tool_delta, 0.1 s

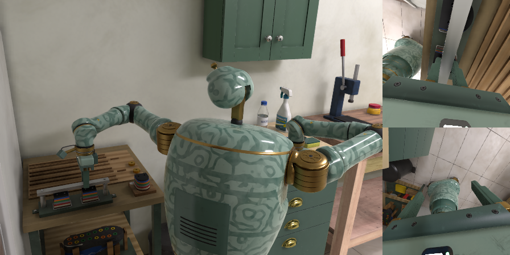R 428 628 1241, 0 100 0, 87 0 -49, 110. L -385 622 1126, -4 100 -3, -43 1 90, 25. Base. Camera 1564, 1 33 94, 100 -2 0

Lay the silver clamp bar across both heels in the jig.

R500500500 L500500503500501500488 B500500500
